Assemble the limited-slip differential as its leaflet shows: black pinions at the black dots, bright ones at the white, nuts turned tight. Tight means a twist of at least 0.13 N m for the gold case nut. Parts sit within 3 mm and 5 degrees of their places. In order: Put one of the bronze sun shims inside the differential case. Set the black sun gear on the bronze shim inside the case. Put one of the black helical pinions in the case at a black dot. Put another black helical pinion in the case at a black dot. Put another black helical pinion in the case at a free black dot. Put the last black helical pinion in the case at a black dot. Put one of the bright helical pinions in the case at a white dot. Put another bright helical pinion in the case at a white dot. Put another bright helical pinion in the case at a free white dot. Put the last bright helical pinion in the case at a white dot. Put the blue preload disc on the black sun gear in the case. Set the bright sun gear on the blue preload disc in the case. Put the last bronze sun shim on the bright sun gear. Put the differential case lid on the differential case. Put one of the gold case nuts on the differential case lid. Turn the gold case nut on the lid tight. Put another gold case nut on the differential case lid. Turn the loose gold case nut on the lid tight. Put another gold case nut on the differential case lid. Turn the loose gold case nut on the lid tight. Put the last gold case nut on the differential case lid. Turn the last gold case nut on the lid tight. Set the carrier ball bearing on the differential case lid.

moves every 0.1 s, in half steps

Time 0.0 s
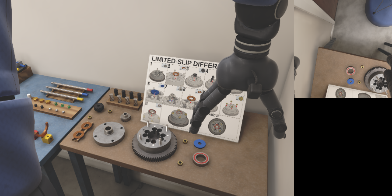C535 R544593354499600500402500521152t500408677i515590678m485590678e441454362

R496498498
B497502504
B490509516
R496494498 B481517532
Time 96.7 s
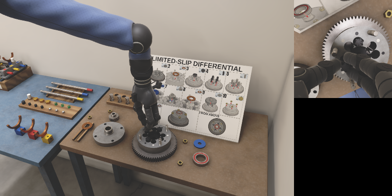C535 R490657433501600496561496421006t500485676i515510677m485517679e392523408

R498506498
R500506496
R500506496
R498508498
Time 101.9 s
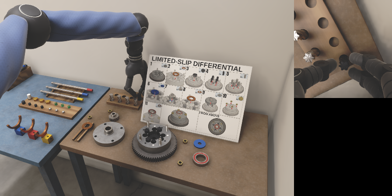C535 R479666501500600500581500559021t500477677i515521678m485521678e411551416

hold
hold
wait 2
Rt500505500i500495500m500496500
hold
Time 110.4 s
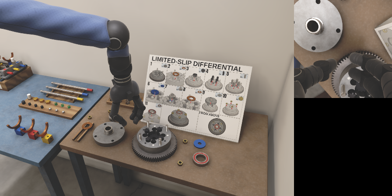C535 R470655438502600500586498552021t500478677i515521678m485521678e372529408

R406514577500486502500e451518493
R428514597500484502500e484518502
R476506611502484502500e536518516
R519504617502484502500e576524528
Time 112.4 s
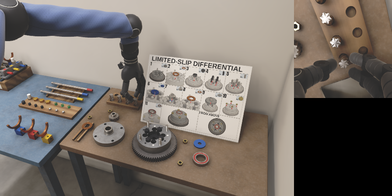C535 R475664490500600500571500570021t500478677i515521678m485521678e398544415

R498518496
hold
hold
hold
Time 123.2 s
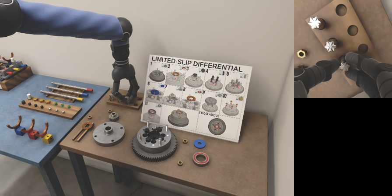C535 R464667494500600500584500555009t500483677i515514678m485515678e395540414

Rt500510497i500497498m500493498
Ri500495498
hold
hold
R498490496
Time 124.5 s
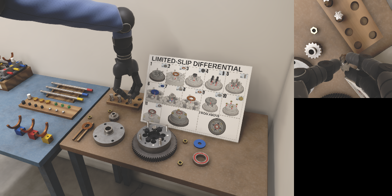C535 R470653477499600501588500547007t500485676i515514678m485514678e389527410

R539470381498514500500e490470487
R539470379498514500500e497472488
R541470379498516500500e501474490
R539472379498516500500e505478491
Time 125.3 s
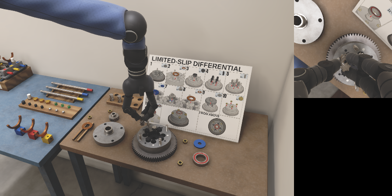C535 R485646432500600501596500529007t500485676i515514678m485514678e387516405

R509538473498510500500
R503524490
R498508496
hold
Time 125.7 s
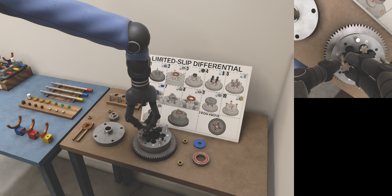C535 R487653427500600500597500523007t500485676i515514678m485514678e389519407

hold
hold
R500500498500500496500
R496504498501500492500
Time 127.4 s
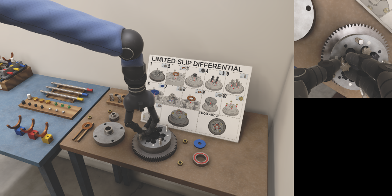C535 R487658427505600501597495523007t500485676i515514678m485514678e384525408

Rt500499500i500499500m500499500
Rt500498500i500502500m500502500
Rt500497500i500503500m500503500
Rt500497500i500504500m500504500
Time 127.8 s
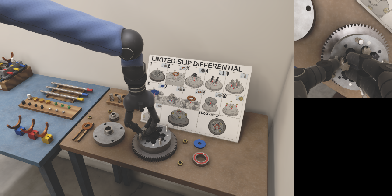C535 R487658427505600501597495523011t500482677i515516678m485516679e384525408

Rt500495500i500506500m500506500
Rt500496500i500504500
hold
Rm500501499
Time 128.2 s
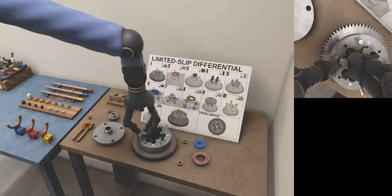C535 R487658427505600501597495523021t500478677i515521678m485521679e384525408

hold
R500490496
R500480496
R500460498500500502500e509476493
R498436498e508460485
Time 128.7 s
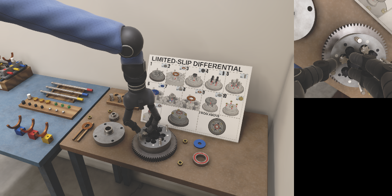C535 R487655427505600501597495523021t500478677i515521678m485521678e384522407

R490438519500496502500e498466486
R470470558500490502500e494496497
R454502594498486502500e493518507
R448516610498484500500e493528511
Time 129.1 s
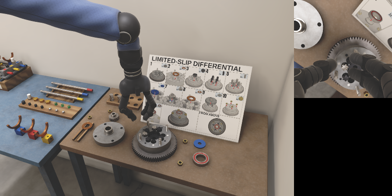C535 R482648437503600501596497528021t500478677i515521678m485521678e382519405

R446516615500486500500e497528512
R446514613502486502500e506530513
R444514611502484502500e514532515
R444516613502482502500e520534516
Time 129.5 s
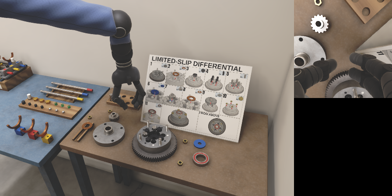C535 R471652462502600500592498539021t500478677i515521678m485521678e381524407

R444516615502484502500e524536517
R446516613502484502500e534540520
R450516606502484502500e538542520
R454512594502486502500
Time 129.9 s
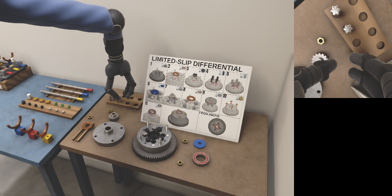C535 R460657486501600500587499549021t500478677i515521678m485521678e385530410

R464508572502490502500
R477504547502494502500
R487500526502496502500
hold
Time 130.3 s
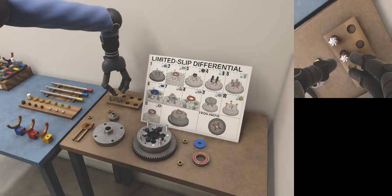C535 R454658497501600500584500554021t500478677i515521678m485521678e389535412

hold
hold
hold
R500516498
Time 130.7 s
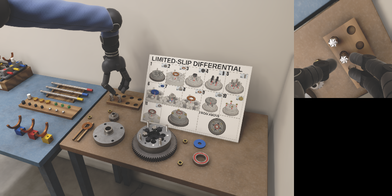C535 R454658498500600500584500554021t500478677i515521678m485521678e389535412

R498534498
R498540498
R498530498
R500514496
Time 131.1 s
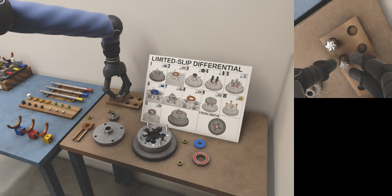C535 R454666498500600500584500554021t500478677i515521678m485521678e390540414

R498502496
hold
hold
Rt500504500i500496500m500497500
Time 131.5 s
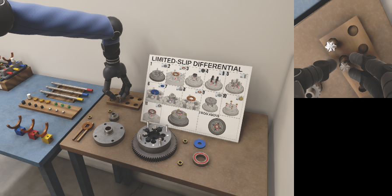C535 R454667498500600500584500554021t500478677i515521678m485521678e389541414

Rt500505500i500495500m500496500
Rt500505500
Rt500505500i500495500m500496500
Rt500505500i500495500m500496500
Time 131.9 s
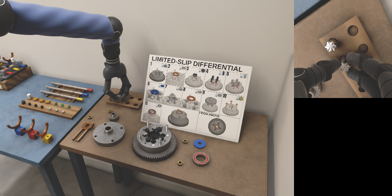C535 R454667498500600500584500554011t500483677i515515678m485517678e389541414

Rt500501500i500495500m500499500
Rt500502499i500499500
Rt500506497i500497498m500497498
Rt500510496i500495497m500494498
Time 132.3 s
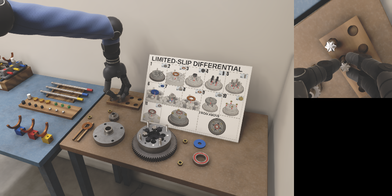C535 R454667498500600500584500554009t500484677i515514678m485517678e389541414

Rt500507497i500496498m500495498
Ri500495498
hold
R500494496t500506498
R500486496m500495498
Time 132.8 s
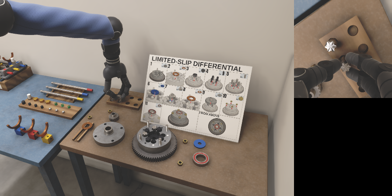C535 R454667498500600500584500554007t500485676i515514678m485516678e389541414

R500474498e522494502
R498454498500502500500e520478496
R503440490500506500500t500507497i500495498
R524444459500520500500t500508497i500494498m500494498
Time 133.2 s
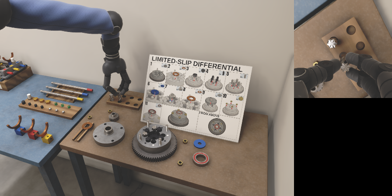C535 R454659498500600500585500553007t500485676i515514678m485516677e390535412

R550464424500536500500t500509497i500493498m500493498
R567472402500542500500e517458488
R571474395498540502500
R574472391498540500500i500493497
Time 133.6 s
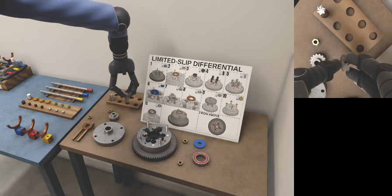C535 R465654483500600501595500532007t500486676i515513678m485516678e390524409

R576474391498544500500
R572474391498546500500e533466488
R574472391498546498500e541464487
R573474393498546498500e543468487
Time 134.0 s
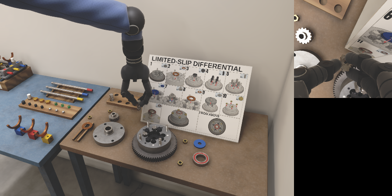C535 R482648458499600501600501496007t500486676i515513678m485516678e394515405

R574474391498546498500e549472488
R574478391498546500500e553474488
R573484395498544500500e557480490
R560508411498546500500e556496498
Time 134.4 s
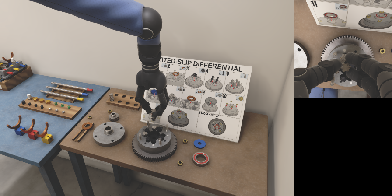C535 R498645436499600500593501464006t500486676i515513678m485516678e404508402

R547530430498546498500e553510504
R524540461498536498500
R508534485500522498500
R500516496500510498500
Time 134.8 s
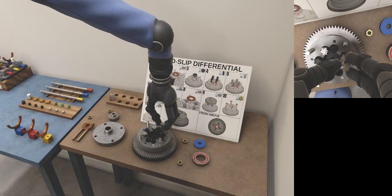C535 R505651426499600500582500442006t500486676i515513678m485516678e411509402

hold
hold
hold
R498498498
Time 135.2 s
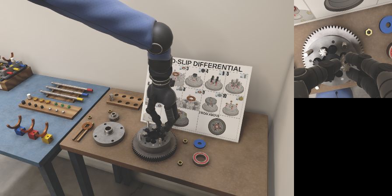C535 R505653426500600500580500440006t500486676i515513678m485516678e410510403

R498502500498500496500
R496504502495500494500
R496504502
R498504498500500498500
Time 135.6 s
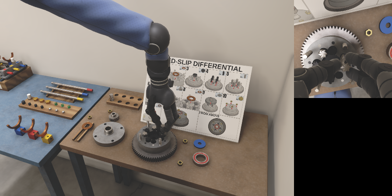C535 R504654427502600498580497440006t500486676i515513678m485516678e408512404

R500506496
R498508496
R498508498
R498508498
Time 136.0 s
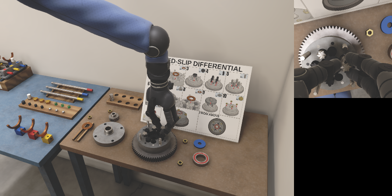C535 R505656427503600498580497440006t500486676i515513678m485516678e408514405

R498506498
R498506498
R500502498
hold
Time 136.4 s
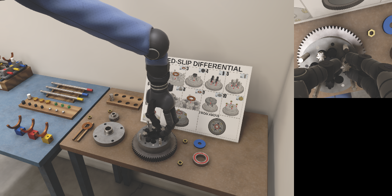C535 R504658427503600498580497440006t500486676i515513678m485516678e408515405

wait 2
Rt500504498i500497499m500496499
Rt500501500i500499500m500499500
Rt500498500i500502500m500502500
Rt500497500i500503500m500503500
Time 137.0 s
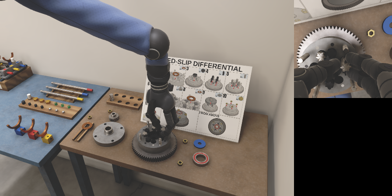C535 R505658427503600498580497440010t500484677i515514678m485518678e408515405

Rt500496500i500504500m500504500
Rt500494500i500506500m500505500
Rm500503500
Rm500501500
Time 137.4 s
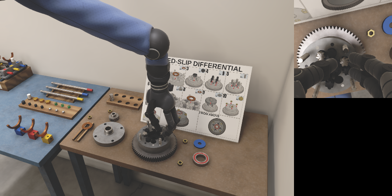C535 R505658427503600498580497440021t500478677i515520678m485522678e408515405

Rm500499500
hold
R498490496
R498480496
R498460498500504500500
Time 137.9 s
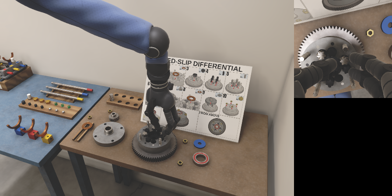C535 R505656427503600498580496440021t500477677i515521678m485521678e408514405

R494440503500512502500e508462481
R479442525502526502500e504458477
R452468558502542502500e494472485
R429496588500552500500e487490495
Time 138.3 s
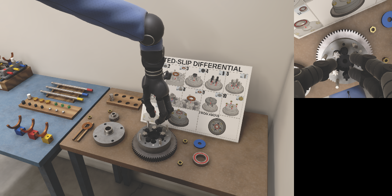C535 R500648433501600499568498426021t500477677i515521678m485521678e406506401

R419510602500554500500e490500501
R417514602500554500500e496504502
R417512602502556502500e502504502
R419510600504558502500e508506503
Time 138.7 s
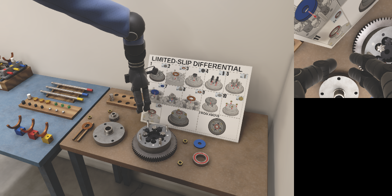C535 R481651457500600497529498404021t500477677i515521678m485521678e403504400

R417510602504560500500
R415512604502562500500e496536519
R417512602502560500500e483556530
R417514600502560502500e478566533
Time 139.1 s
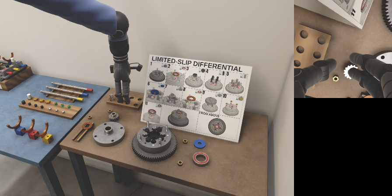C535 R464655479500600498486498401021t500477677i515521678m485521678e400509403

R419512602504560502500e489564531
R424512595504556502500e495564529
R433510582504550500500e491568529
R445508565502540500500e491570527
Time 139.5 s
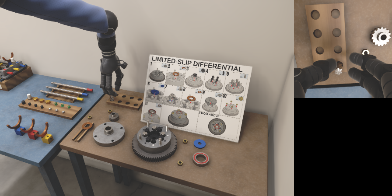C535 R451657496500600499452499412021t500477677i515521678m485521678e396521408

R461504543502528500500e494558521
R480500522502514502500e504540514
R492498505502506502500
hold
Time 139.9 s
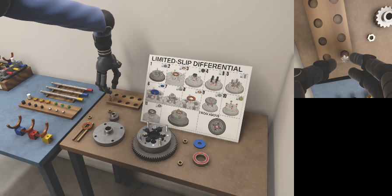C535 R445659503500600500441500419021t500477677i515521678m485521678e393528410

R500496496
R498496498
hold
R500500498
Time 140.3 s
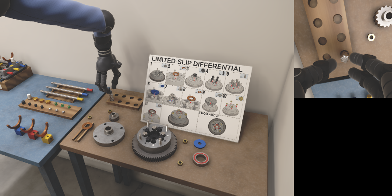C535 R445659503500600500441500419021t500477677i515521678m485521678e393528410

R500516498e503534510
R500532498e496556517
R500538496e494564519
R498532498e494558515
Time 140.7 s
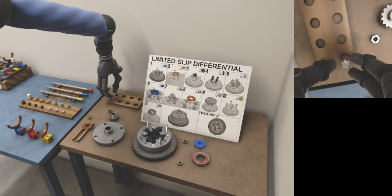C535 R445664503500600500441500419021t500477677i515521678m485521678e391535412

R498518496
hold
R500494496
hold
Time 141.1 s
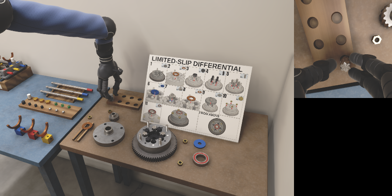C535 R445667503500600500441500419021t500477677i515521678m485521678e390538413

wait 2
Rt500506500i500495500m500495500
hold
Rt500506500i500495500m500495500
Rt500506500i500495500m500495500
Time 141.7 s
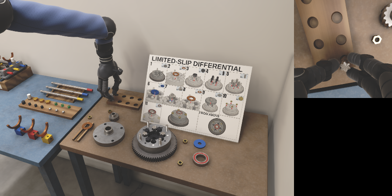C535 R445667503500600500441500419012t500483677i515517678m485517678e390538413

Rt500506500i500495500m500495500
Rt500502499i500499499m500499499
Rt500504497i500497498m500497498
Rt500508496i500494497m500494497
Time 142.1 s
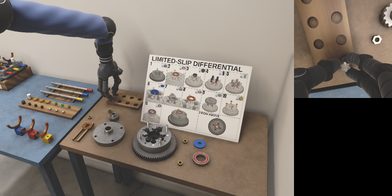C535 R445667503500600500441500419009t500484677i515515678m485516678e390538413

Rt500510495i500492497m500492497
hold
Rt500509496
hold
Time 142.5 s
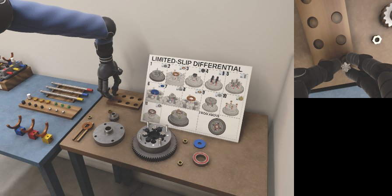C535 R445667503500600500441500419007t500486676i515515678m485515678e390538413

R498490498t500508497
R498480498
R500460496
R501434494
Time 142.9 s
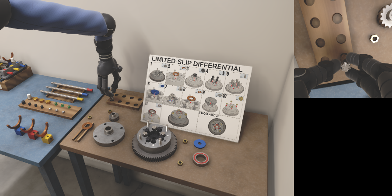C535 R445662503500600500441500419007t500486676i515514678m485515678e390536413

R515426470
R539438431
R559460395
R567476384
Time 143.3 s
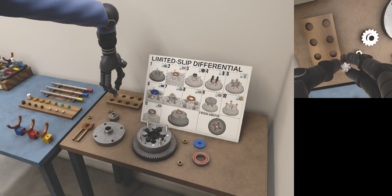C535 R454651488499600501441500419007t500486676i515514678m485515678e385525409

R571486379
R573490379
R573490377498502498500e508490497
R573490377e516490498
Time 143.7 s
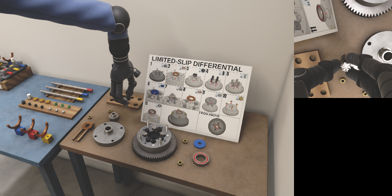C535 R467650467500600501441501420007t500486676i515514678m485515678e383520406

R573490377e522492500
R571490379
R571490377
R573490377
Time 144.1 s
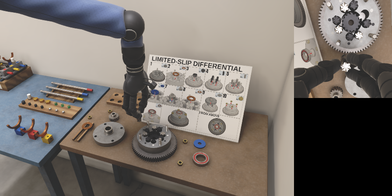C535 R484648438500600501440501420007t500486676i515514678m485515678e387518406

R568496386
R559506399e551510508
R544518425e544518511
R525524455e532522513
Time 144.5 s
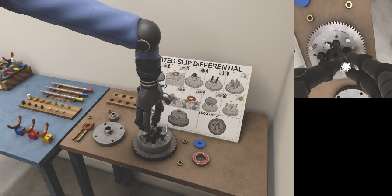C535 R496650420500600501440500420007t500486676i515514678m485515678e395518407

R508522481
hold
R500498496
hold
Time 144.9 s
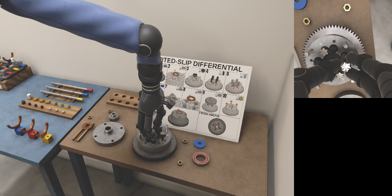C535 R496653419500600500440500420007t500486676i515514678m485515678e396520408

hold
R500500498498500500500
R500504498496500502500
R500506498494500505500
